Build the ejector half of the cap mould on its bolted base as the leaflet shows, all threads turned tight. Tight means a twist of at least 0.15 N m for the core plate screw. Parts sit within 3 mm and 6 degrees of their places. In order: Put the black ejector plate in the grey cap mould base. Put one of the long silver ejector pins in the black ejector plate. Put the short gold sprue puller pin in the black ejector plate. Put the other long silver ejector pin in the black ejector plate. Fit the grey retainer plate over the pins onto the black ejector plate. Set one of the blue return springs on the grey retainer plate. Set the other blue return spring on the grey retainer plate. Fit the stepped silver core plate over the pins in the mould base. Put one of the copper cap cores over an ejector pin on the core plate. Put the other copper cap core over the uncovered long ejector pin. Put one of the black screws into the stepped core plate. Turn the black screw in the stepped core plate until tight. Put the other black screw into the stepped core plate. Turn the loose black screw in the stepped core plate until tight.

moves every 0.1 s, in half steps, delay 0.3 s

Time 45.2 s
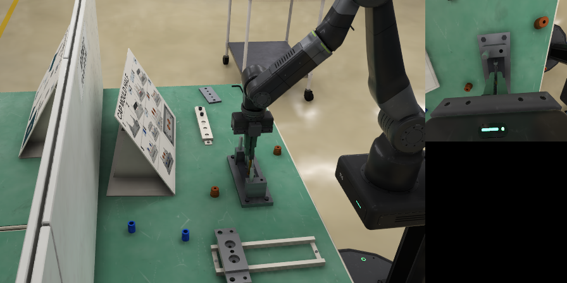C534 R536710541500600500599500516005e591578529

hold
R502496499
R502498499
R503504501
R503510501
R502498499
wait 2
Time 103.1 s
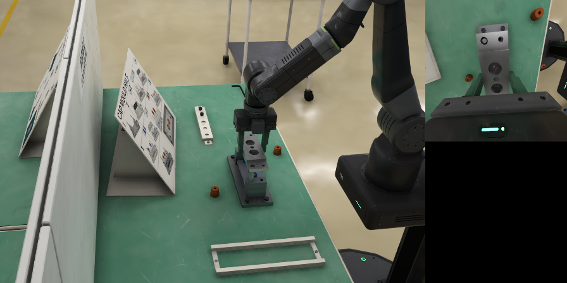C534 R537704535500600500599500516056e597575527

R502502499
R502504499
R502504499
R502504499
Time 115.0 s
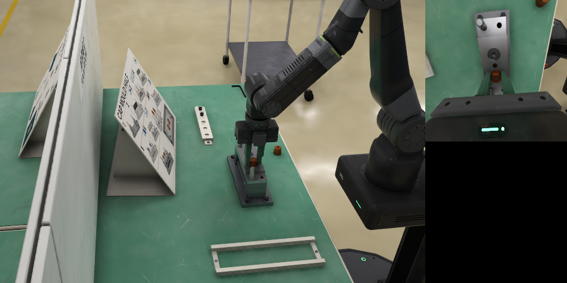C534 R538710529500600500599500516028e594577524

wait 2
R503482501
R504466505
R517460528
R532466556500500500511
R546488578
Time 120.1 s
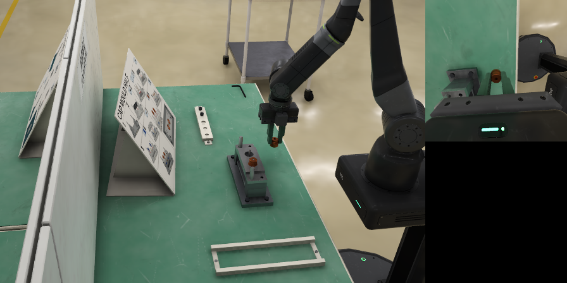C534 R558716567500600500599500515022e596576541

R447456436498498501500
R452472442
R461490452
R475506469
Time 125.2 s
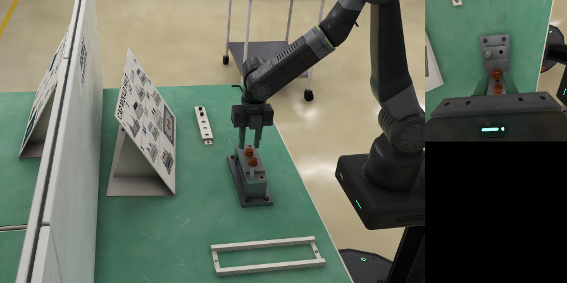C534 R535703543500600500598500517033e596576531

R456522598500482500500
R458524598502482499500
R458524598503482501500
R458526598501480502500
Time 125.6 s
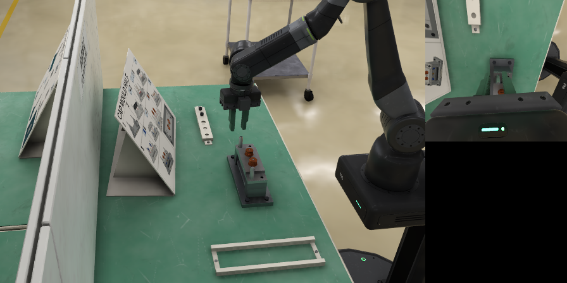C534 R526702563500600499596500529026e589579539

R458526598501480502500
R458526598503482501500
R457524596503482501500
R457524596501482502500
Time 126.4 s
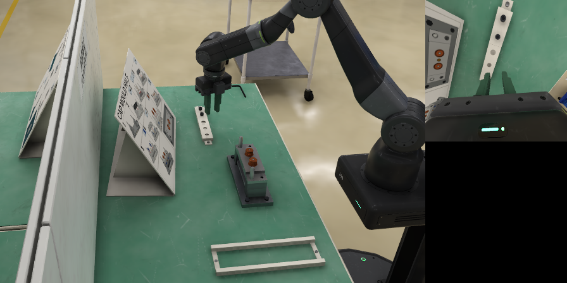C534 R507713605500600499584500555026e568599562

R491522524501496502500
R497512508501498502500
hold
hold
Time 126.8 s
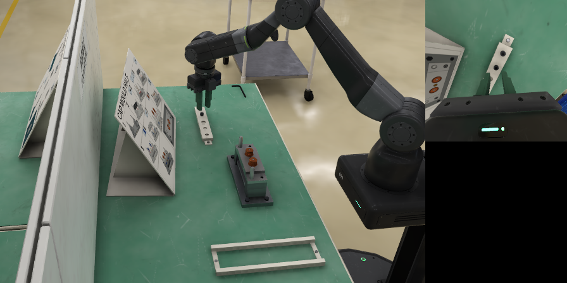C534 R501719620500600500578500562026e562610571

hold
R502498499
hold
hold
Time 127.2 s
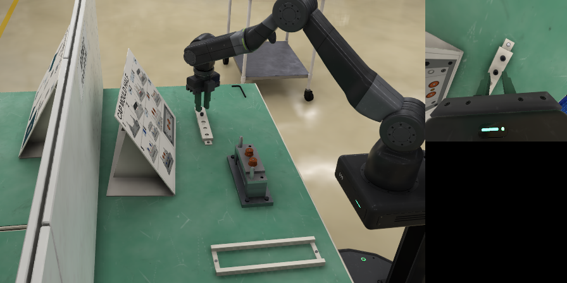C534 R500721621500600500578500563026e561611572

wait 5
R503496497
hold
hold
hold
R502510499
R501520497
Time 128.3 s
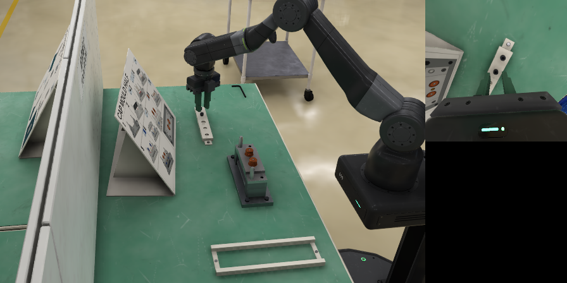C534 R500721621500600500578500563026e561611572

R501522497
R501514497
R504508498
hold
R502498499
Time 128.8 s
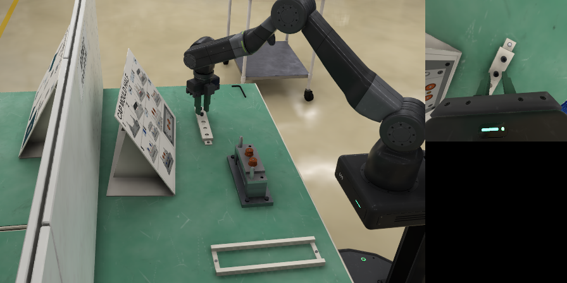C534 R500724621500600500578500563026e560613573

R502498499500500500474
hold
hold
R501496497
hold
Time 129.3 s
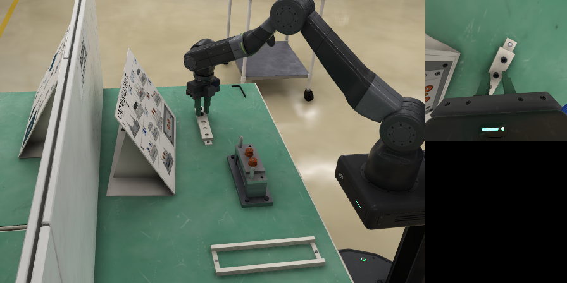C534 R500726621500600500578500563026e560614573

hold
R502498499
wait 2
R502482499
R505462496
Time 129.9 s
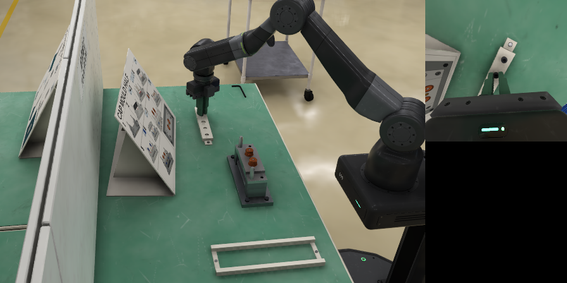C534 R500726621500600500578500563011e560613573

R515444476
R527436453500502500500
R540446432500504500500
R549462419500506500500
R552472411499506498500
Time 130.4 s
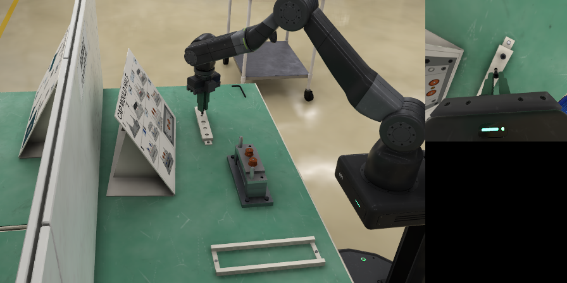C534 R501719619500600500578500563011e562609571

R553472408499506498500
R551474409
R552472411500504500500
R552472411498506501500
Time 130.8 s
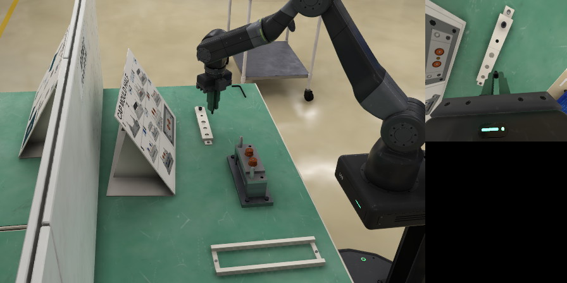C534 R510710603500600500580500560011e571595560

R554472410498506501500
R554472410499506498500
R552472411499506498500
R552474411
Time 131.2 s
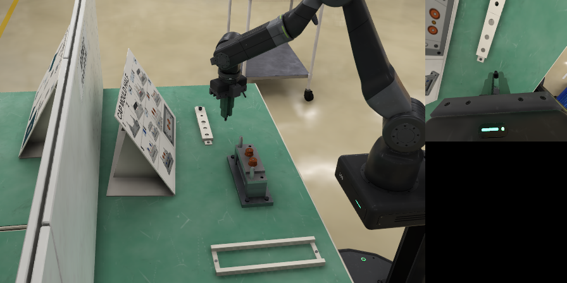C534 R521705584499600500582500557011e582584549

R551482414500504500500
R540508432500504500500
R524534456
R511542480497502499500
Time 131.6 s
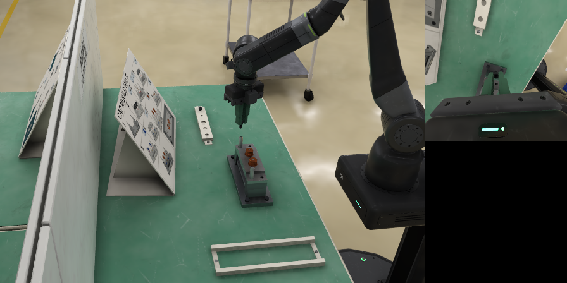C534 R532699565500600500584500554011e594577539

R504532494
R502516499
R503504501
hold
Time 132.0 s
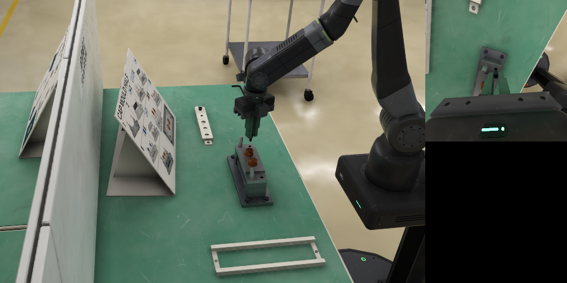C534 R538704554500600500585500552011e596576535

hold
hold
hold
hold
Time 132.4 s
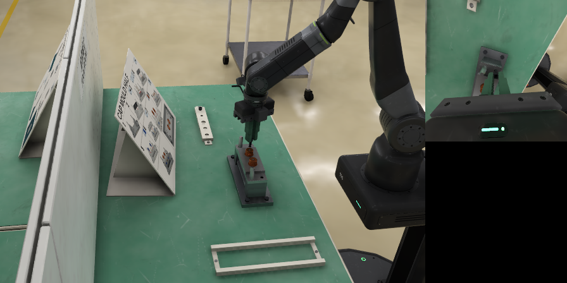C534 R538706554500600500586500552011e594576535

hold
hold
R500500500
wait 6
R502500499
R502502499
R501504497
R501508497
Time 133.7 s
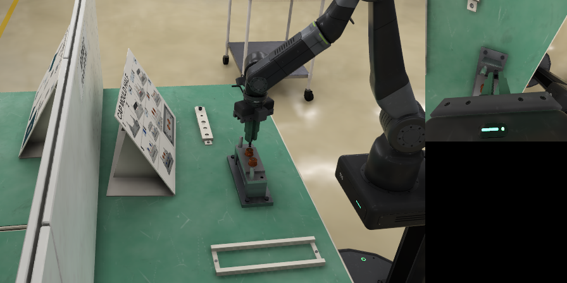C534 R538706554500600500586500552011e594577535

R502510499
R503510501
R502508499501500502500
R502508499
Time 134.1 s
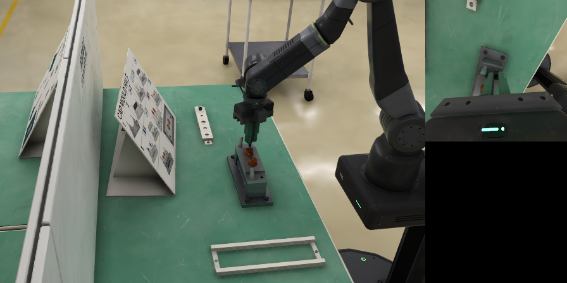C534 R538708554500600500586500552011e593577535

R502508499
hold
hold
R500500500500534500500
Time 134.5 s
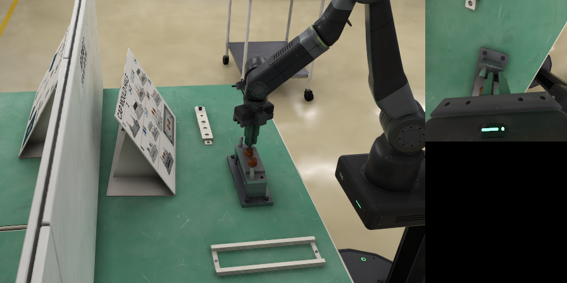C534 R538710554500600500586500552011e591578535

R498502501500566500500
R498502501500580500500
R501502502500582500500
R501502502500582500500
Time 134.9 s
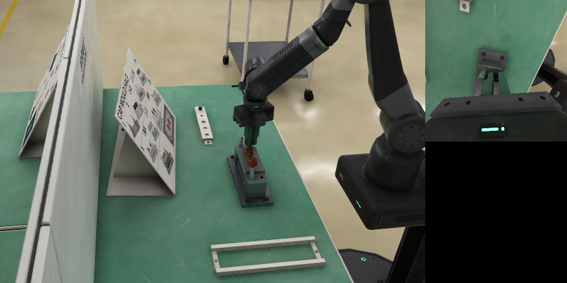C534 R538710554500600500593500537011e591578535

R501502502500576500500
R501502502500550500500
hold
hold
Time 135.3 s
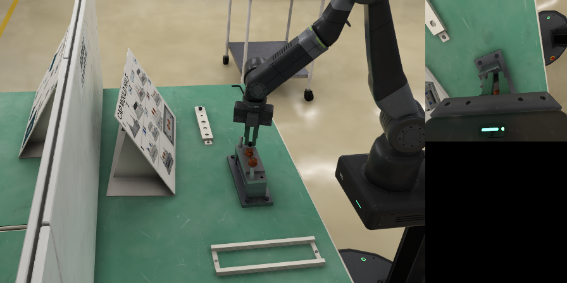C534 R538710554500600500598500479011e591578535

hold
R502500499
hold
hold
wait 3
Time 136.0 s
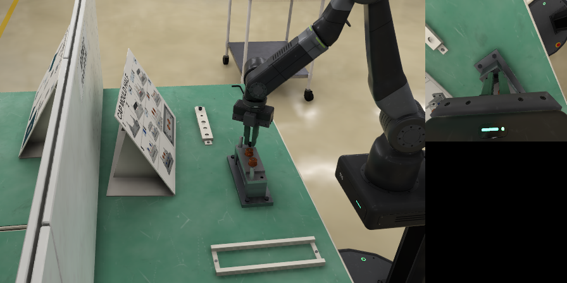C534 R537710554500600500594500465011e591578535

hold
hold
R502498499500500500510
R502498499500500500505
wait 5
R503494501
R501490502500490500500
R501492502500450500500
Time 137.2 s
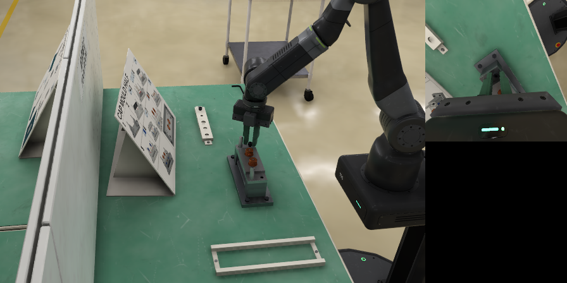C534 R537710554500600500594500465016e591578535

R502498499500408500500
R502500499500390500500
R502498499500386500500
R502498499500386500500
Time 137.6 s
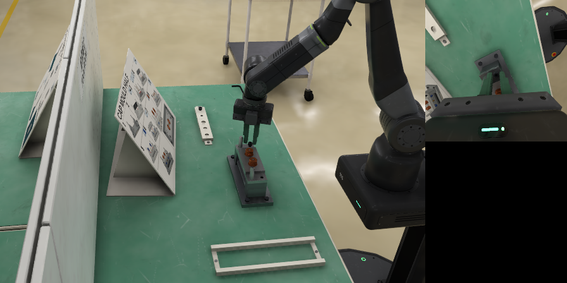C534 R537709555500600500599500489016e592578535

R502498499501386502500
R502500499500386500500
R502500499500388500500
R502500499500388500500
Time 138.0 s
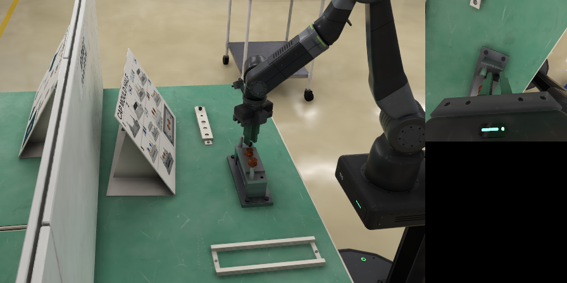C534 R537709554500600500575500566016e592578535

R502498499500386500500
R502498499500386500500
R502498499500386500500
R503498501500386500500
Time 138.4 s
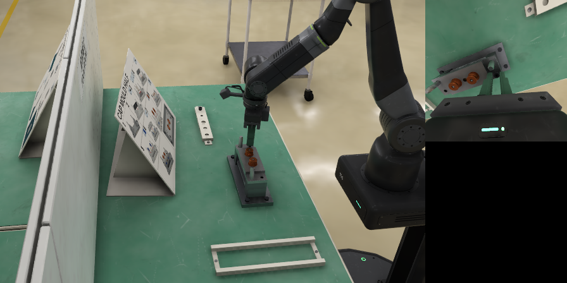C534 R538709554500600500501500600016e592578535

R500498500500386500500
R500500500501388502500
R502500499501386502500
R504498498500386500500
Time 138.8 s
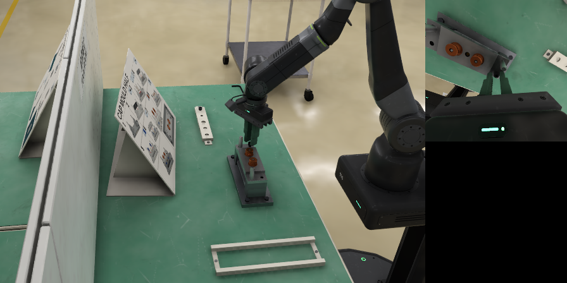C534 R538709554500600500426500568016e592578535

R502498499500386500500
R500500500500386500500
R503500501500398500500
R502504499500438500500
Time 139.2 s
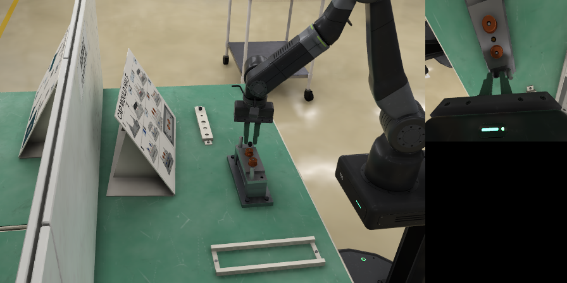C534 R538709554500600500400500491016e592578535

R502508499
hold
hold
R502498499501500502484
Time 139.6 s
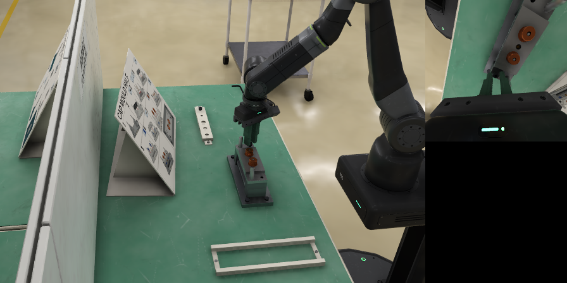C534 R538709554500600500422500438016e591578535

hold
hold
hold
hold
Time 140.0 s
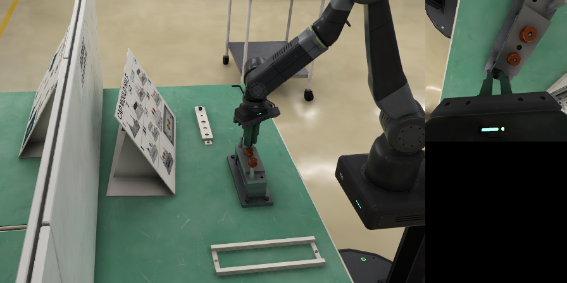C534 R537710554500600500423500437016e591578535

hold
hold
R500500500500530500500
R500500500500574500500
R500500500500604500500
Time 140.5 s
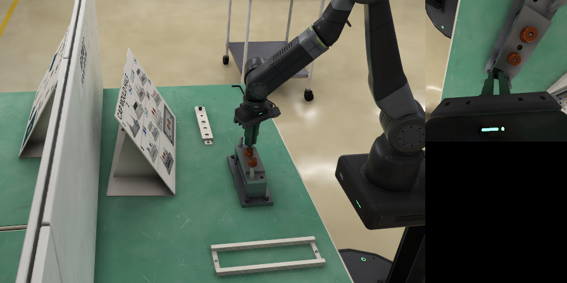C534 R538710554500600500423500437011e591578535

R500500500500612500500
R500500500500614500500
R502500499500614500500
R502500499500614500500
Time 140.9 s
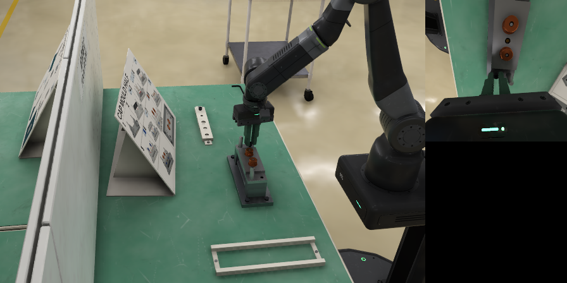C534 R538710554500600500403500477011e591578535

R502500499500612500500
R502500499500612500500
R502500499500614500500
R502500499500614500500
